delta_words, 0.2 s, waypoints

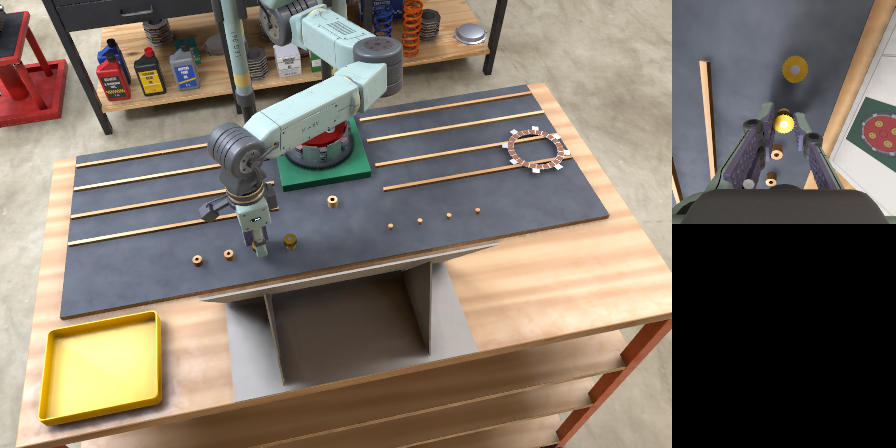R -174 882 642, 0 100 0, 37 0 -93, 23. Base. Camera 926, -2 79 61, 100 3 0

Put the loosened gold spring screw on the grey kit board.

R right 0 open 15 B500500500
